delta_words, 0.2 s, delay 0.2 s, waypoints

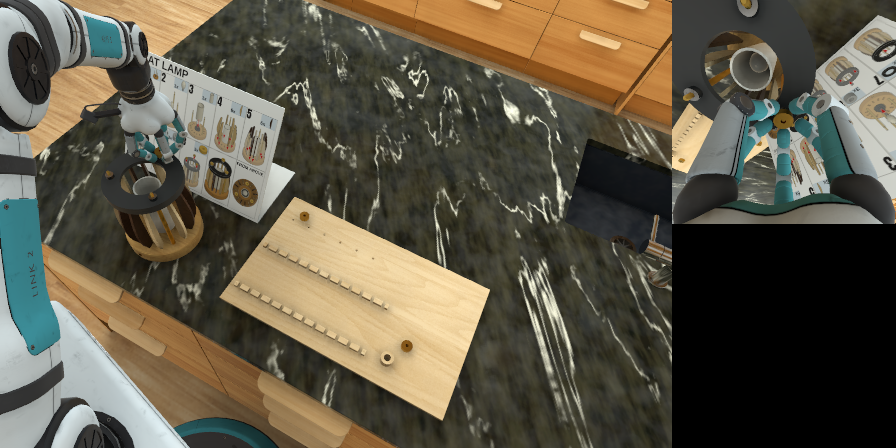R -321 724 652, 1 100 1, 59 -1 81, 30, tips 0 -23 146, 22 -7 147, 13 19 146, -14 18 146, -22 -8 147. Base. Camera 954, 6 83 55, 100 -7 0

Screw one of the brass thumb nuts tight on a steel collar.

R right 0 ccw 47 open 1t500500499i500500499m500500500r500499501l500500500 B500499500
